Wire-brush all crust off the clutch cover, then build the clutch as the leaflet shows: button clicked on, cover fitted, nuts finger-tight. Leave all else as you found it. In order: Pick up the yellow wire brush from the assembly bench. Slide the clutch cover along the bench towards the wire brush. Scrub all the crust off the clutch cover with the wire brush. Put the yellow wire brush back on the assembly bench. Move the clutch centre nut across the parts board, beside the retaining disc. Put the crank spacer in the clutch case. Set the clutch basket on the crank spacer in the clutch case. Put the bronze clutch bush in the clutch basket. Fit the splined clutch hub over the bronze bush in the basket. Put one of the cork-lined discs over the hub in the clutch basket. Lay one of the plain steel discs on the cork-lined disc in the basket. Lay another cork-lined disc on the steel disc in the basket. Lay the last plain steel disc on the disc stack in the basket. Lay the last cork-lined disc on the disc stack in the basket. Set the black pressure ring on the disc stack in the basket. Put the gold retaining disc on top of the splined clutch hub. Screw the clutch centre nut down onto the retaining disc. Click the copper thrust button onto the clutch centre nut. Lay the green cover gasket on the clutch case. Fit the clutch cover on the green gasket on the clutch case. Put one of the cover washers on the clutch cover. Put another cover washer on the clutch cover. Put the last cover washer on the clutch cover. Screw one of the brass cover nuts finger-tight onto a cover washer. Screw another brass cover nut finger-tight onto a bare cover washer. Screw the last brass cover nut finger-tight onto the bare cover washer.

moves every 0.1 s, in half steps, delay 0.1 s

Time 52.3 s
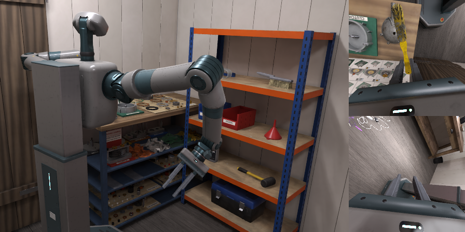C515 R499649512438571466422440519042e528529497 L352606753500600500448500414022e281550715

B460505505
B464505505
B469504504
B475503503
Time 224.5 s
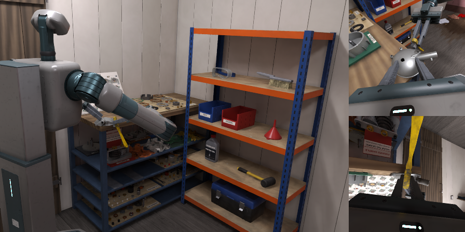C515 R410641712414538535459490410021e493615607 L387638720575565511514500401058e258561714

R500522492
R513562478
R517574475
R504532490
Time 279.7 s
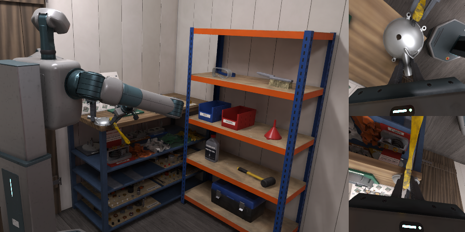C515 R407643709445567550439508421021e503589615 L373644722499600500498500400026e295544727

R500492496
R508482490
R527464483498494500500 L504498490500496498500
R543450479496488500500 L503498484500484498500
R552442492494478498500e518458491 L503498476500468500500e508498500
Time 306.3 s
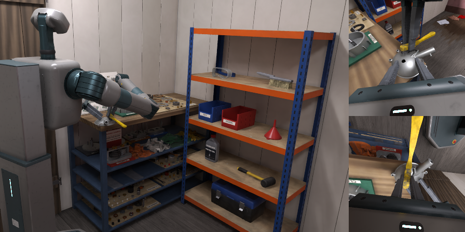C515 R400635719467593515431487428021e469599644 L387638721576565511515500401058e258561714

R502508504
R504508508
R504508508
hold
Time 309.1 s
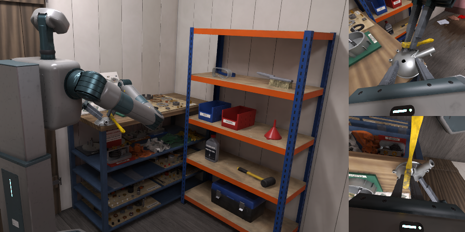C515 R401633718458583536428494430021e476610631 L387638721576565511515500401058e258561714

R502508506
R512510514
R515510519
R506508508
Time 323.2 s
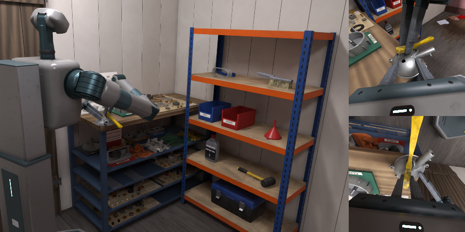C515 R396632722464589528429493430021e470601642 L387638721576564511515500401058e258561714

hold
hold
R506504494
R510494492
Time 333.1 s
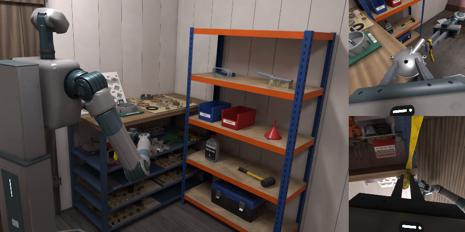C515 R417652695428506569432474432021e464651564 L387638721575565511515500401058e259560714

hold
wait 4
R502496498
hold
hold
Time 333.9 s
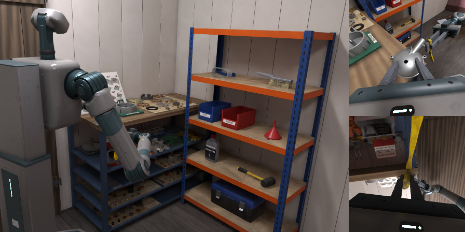C515 R417652695428506569432474432021e464651564 L387638721575565511515500401058e259560714

hold
R492500510504498498500
R481500519508496494500
R469502533512494490500
R461502541514494486500
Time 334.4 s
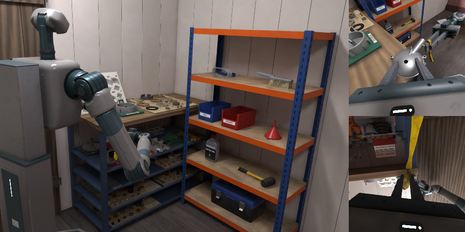C515 R416652697427505569432476430021e463652566 L387638721575565511515500401058e259560714

R461504541512494488500
R465502535508496492500
R475502525504498496500
R485500520
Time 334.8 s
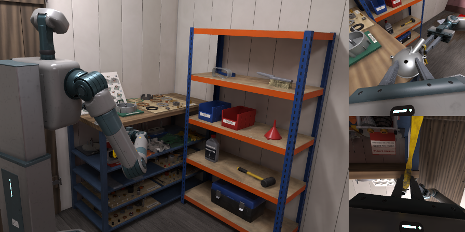C515 R409652704425505566434487426021e459653575 L387638721575565511515500401058e259560714

R505502524
R515502531 L500524496
R501500516
R480498489
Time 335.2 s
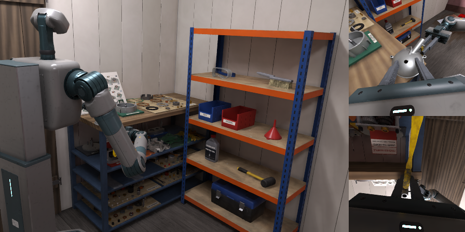C515 R409653708425504566434488426021e458653579 L387638721575565511515500401058e259560714

R461494471
R457492465
R476496487
R505502518
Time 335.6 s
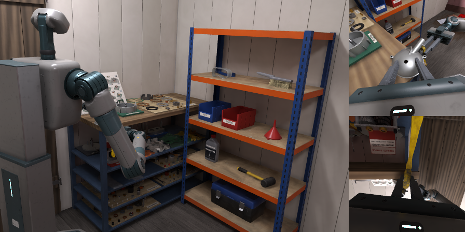C515 R406652704426505567433487427021e458653574 L387638721575565511515500401058e259560714

R525506537
R529506543
R507502520
R480498489 L500524496498500504500
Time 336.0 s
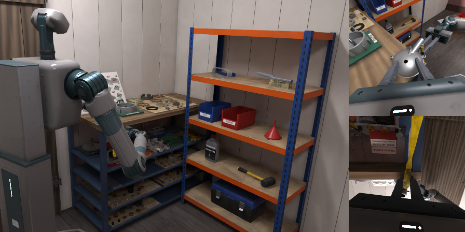C515 R409653708425504566434488426021e459653579 L387638721575565512515500401058e259560714

R461494469
R457492465
R478496487
R507502516
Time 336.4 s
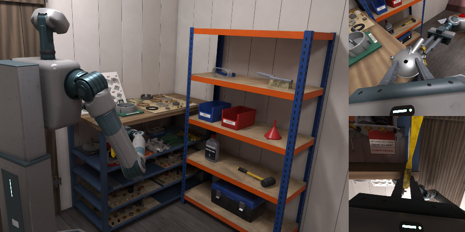C515 R406652704426505567433488427021e458653574 L387638721575565512515500401058e259561714

R525506537
R531506541
R507502518
R482498489
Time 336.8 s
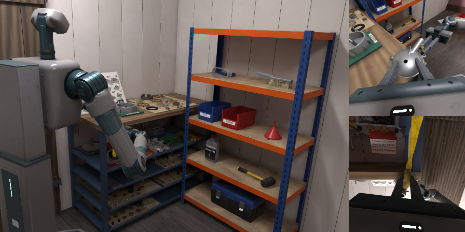C515 R409653708425504566434488426021e459652579 L387638721575565512515501401058e259561714

R463494469
R457492465e485510469
R478496487
R507500516
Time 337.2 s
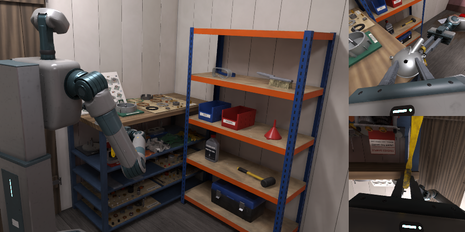C515 R406652704426505567433488427021e458653574 L387638721575565512515501401058e259561714

R527506537
R531506541
R507502518
R482498489 L500524494
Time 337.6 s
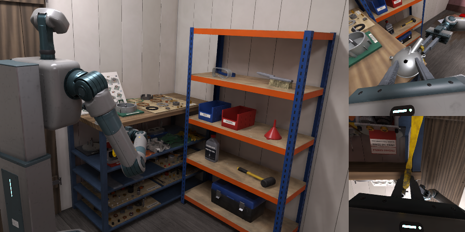C515 R409653708425504566434488426021e458653579 L387638721575565512515501401058e259561714

R463494469
R459492463
R480496487
R507502516
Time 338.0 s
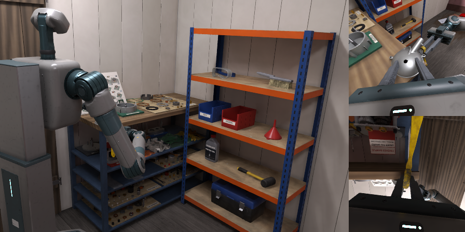C515 R406652704426505567433488427021e458653575 L387638721575565512515501401058e259561714

R527506537
R529506539
R507500516
R482496487
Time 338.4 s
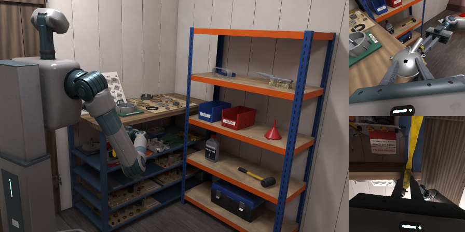C515 R409653708425504566434488426021e458652579 L387638721575565512515501401058e259561714

R465494469
R459494465
R480498487
R508502514
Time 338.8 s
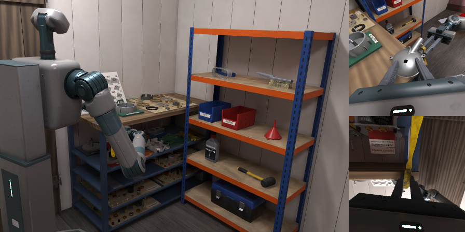C515 R406652704426505567433488427021e458653575 L387638721575565513515501401058e259561714

R527504535
R533506541
R509500516
R482498487
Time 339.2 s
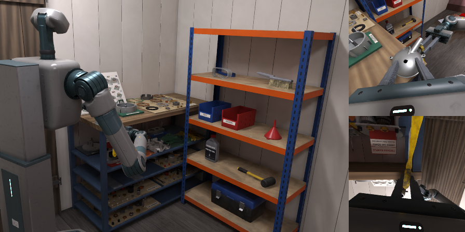C515 R409653708425505566434488426021e459652579 L387638721575565513515502401058e259561714

R463494467
R459494465
R480496487
R507502516
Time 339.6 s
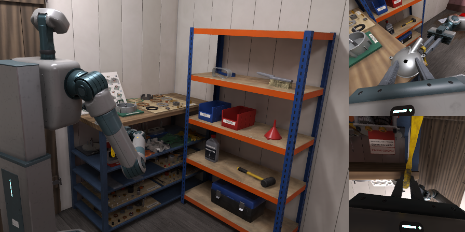C515 R405652704426505567433487427021e458653575 L387638721575565513515502401058e259561714

R527506535
R533506541
R509500516
R486496492
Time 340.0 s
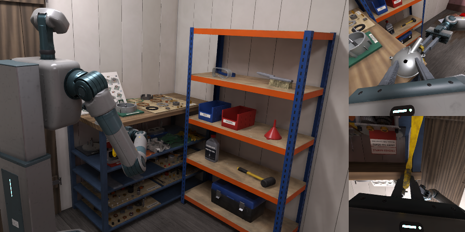C515 R409653708425504566434488426021e459652579 L387638721575565513515502401058e259561714

R477496481
hold
hold
hold
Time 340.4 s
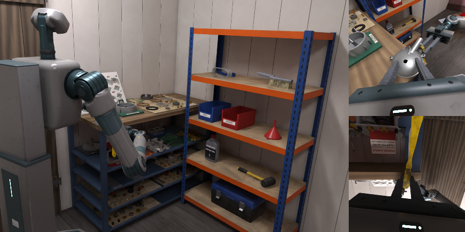C515 R407652706426505567433488426021e459653577 L387638721575565513515502401058e259561714

R480496485
R471494475
R484498489
R506502514
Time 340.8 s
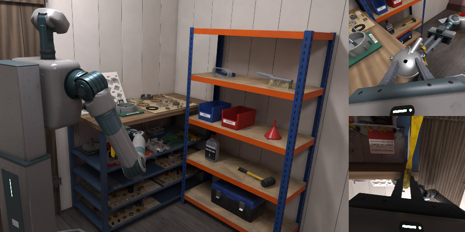C515 R405652704426505567433487427021e459653575 L387638721575565513515502401058e258561714

R515504521
R511502518
hold
hold
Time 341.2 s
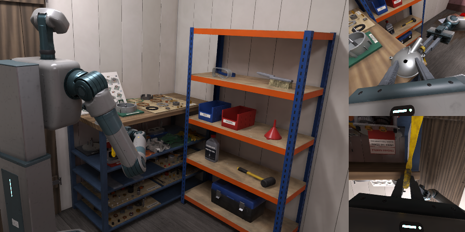C515 R407653706425505566434488426021e459652577 L387638721575565513515502401058e259561714

hold
R504498496
R512498488e500502488
R525498477
R535498469
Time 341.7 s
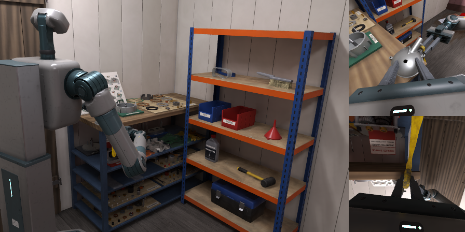C515 R407652706425505566434488426021e459652576 L387638721575565513515502401058e259561714

R533496469
R527496475
hold
R506500494
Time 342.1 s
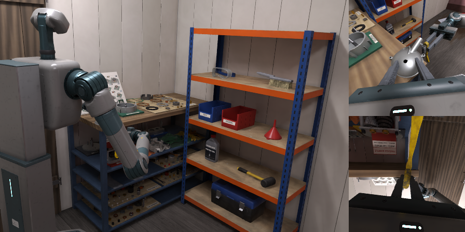C515 R413652701425505566434488426021e462652571 L387638721575565513515502401058e259561714

hold
hold
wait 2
R496500512500496500500
R489500526502492500500
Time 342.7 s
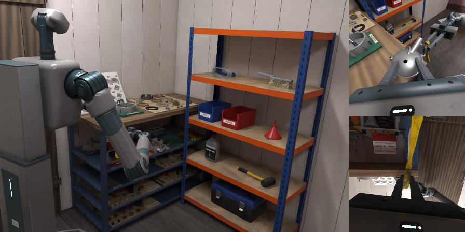C515 R414652700425505566434487426021e462652571 L387638721575565513515502401058e259561714

R481500539500488500500
R477500541500488500500
R477500533
R483502523
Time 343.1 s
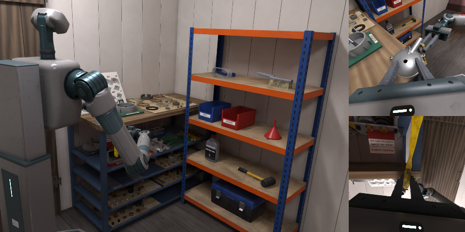C515 R410652707421505561439488421021e461651580 L387638721575565513515502401058e259561714

R501502524
R513502528
R504500514
R484498489
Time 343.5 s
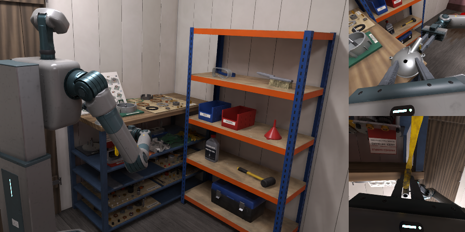C515 R411653711420504560440488421021e460650585 L387639721575565513515502401058e259561714

R469494469
R463494465
R482498487
R505502516
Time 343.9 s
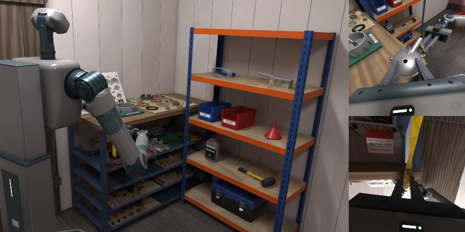C515 R407652706421505561439488422021e460651581 L387639721575565513515502401058e258561714

R521504535
R523504539
R505502516498500498500
R482498489
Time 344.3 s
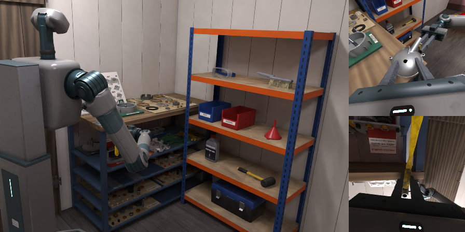C515 R411653711420504560440488421021e460650585 L387639721575565513515502401058e258561714

R469494469
R465494465
R482498487
R505502516
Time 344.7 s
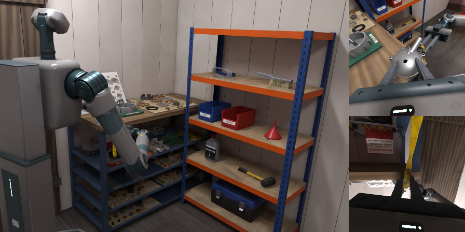C515 R407652706421505561439488422021e461651581 L387639721575565513515502401058e258561714

R521504535
R523504539
R505502516
R484498489
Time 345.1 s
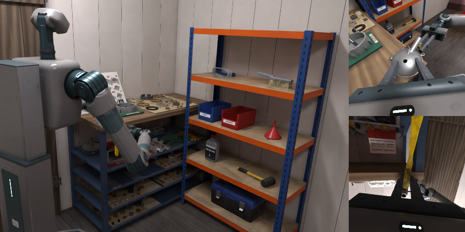C515 R411653711420505560440488421021e461650585 L387639721575565513515502401058e259561714

R469494469
R465492465
R482496487
R505500516
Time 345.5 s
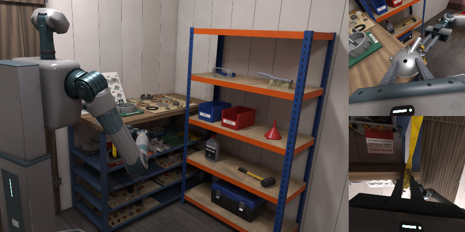C515 R407652706421505561439488422021e461651581 L387639721575565513515503401058e258561714

R521504535
R525506539
R505502516
R484498489
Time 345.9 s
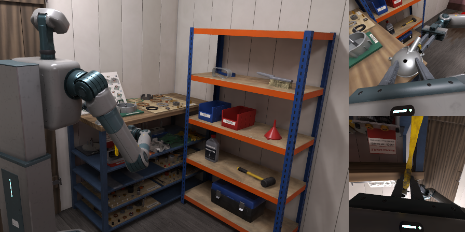C515 R411653711420504560440488421021e461650585 L387639721575565513515503401058e258561714

R469494469e489512468
R465494465
R484496487
R506500514
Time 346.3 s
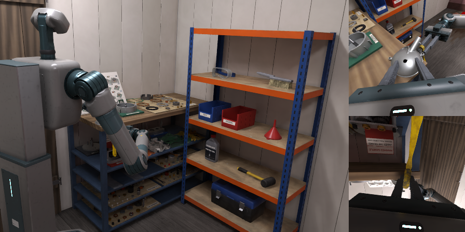C515 R407652706421505561439488422021e460651581 L387639721575565514515503401058e258561714

R521504535
R523506537
R505502516
R484498487
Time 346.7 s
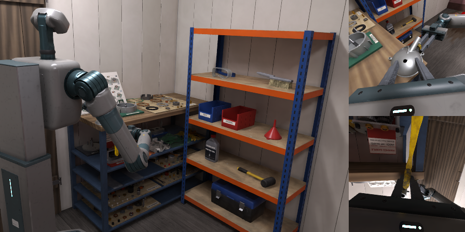C515 R410653711420504560440488421021e460650585 L387639721575565514515503401058e258561714

R471494469
R467494465
R484496487
R506500514
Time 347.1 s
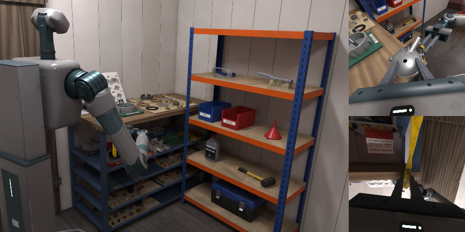C515 R407652706421505561439488422021e460651581 L387639721575565514515503401058e258561714

R521504535
R525504537
R507502516
R484498487
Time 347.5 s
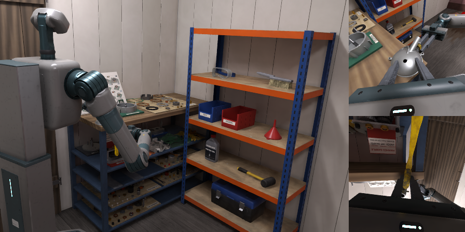C515 R410653711420505560440488421021e460650585 L387639722575565514515503401058e259561714

R469494469
R467494465
R484498487
R504500512
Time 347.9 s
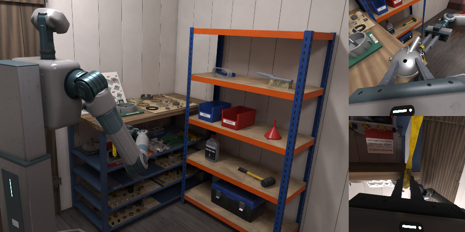C515 R407652706421505561439488421021e460651581 L387639721575565514515503401058e258561714

R509502520
R506500514
hold
hold
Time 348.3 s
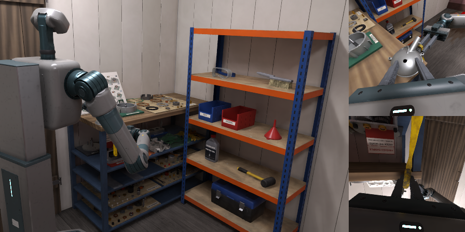C515 R408652708420505560440488421021e461650583 L387639721575565514515503401058e259561714

R502500510500492500500 L500526492
R505500516500486500500 L500530492
R515500529
R515502533498494498500
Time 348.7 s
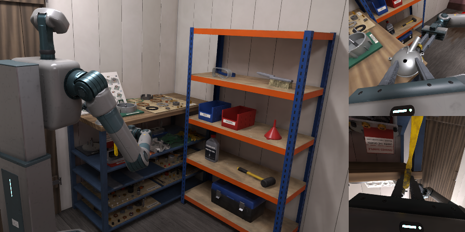C515 R410652710417504556444488418021e461649586 L387639721575565514515503401058e258562714

R503500516
R484498489
R473496469
R469494465
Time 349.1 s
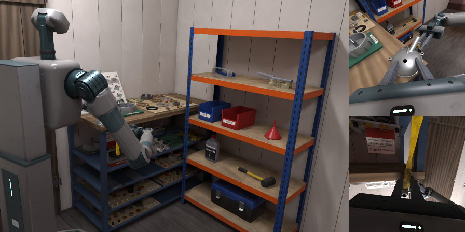C515 R411652711417505555445488417021e462648590 L387639722575565514515504401058e258562714

R484496487
R503500516
R517504535
R519506539
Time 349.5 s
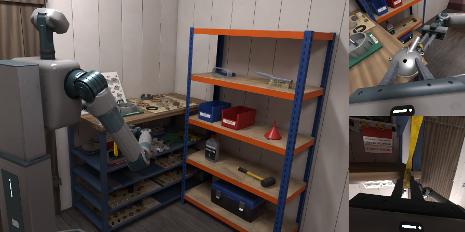C515 R409652709416505554446488417021e462649587 L387639722575565514515504401058e258562714

R503502516
R486498490
R473494469
R469494465
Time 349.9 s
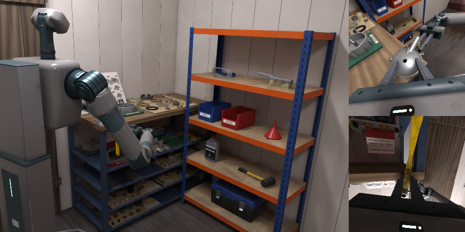C515 R411652711417505555445488417021e462648590 L387639722575565514515504401058e258562714

R484498487
R503502516
R517504535
R519504539
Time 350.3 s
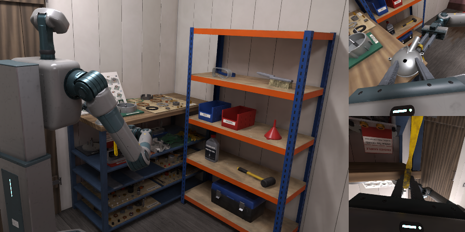C515 R409652709416505554446488417021e462649587 L387639722575565514515504401058e258562714

R503502516
R486498490
R473496469
R469494465
